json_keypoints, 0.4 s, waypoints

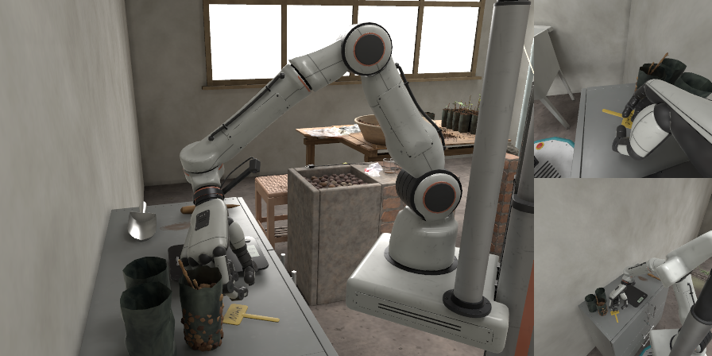R 316 381 830, -46 -14 -88, -25 97 -2, 9, tips 24 45 155, 25 88 157, 9 62 105, -14 57 94, -31 55 85. Camera -86 990 1297, 48 -82 -30, -87 -50 -1
{"arm": {"points": [370.6, 396.9, 936.0, 319.6, 366.4, 830.7, 312.3, 394.6, 830.1], "thumb": [24.1, 44.6, 154.9], "index": [24.8, 88.2, 156.7], "middle": [8.8, 61.9, 104.9], "ring": [-14.3, 56.7, 94.0], "little": [-30.6, 55.5, 84.9]}}

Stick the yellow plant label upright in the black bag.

{"arm": {"points": [347.3, 418.7, 916.2, 297.0, 388.1, 810.8, 289.2, 414.0, 810.5], "thumb": [24.2, 46.6, 154.0], "index": [25.0, 85.2, 155.9], "middle": [8.8, 61.8, 103.2], "ring": [-14.3, 56.9, 91.8], "little": [-30.2, 55.5, 82.8]}}
